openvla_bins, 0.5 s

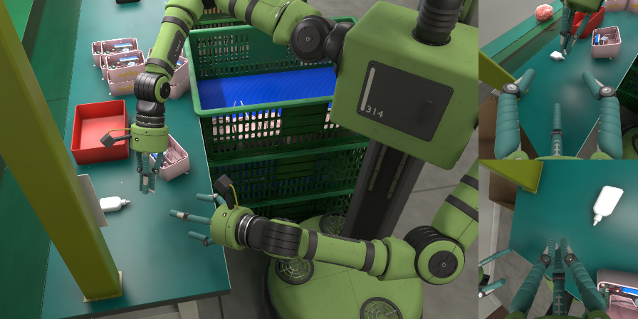R -215 64 1000, -11 97 24, -87 -20 44, 10. L -108 118 917, -81 -12 58, 45 -76 47, 82. Camera 867, 0 -68 -73

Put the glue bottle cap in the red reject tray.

82 74 171 180 75 138 21 150 131 112 127 128 128 255
